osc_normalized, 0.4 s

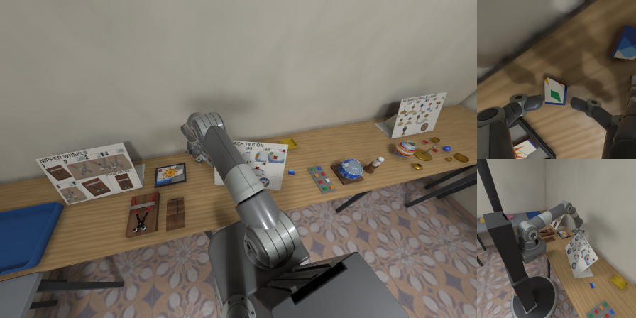R 755 88 27, 4 0 -100, -72 -69 -3, 46, tips 0 -36 158, 30 124 157, 0 34 160, -30 124 157. Base. Head -25 53. Camera 8 125 922, 55 -26 -79, -42 -91 0

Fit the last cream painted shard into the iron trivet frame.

[0.009, 0.001, -0.092, -0.003, 0.049, 0.000, 0.39, 0.000, 0.000, 0.000, 0.000, 0.000, 0.000, 0.000, 0.000, 0.000, 0.000, 0.000, 0.000, 0.000, 0.000, 0.000, 0.000, 0.000]
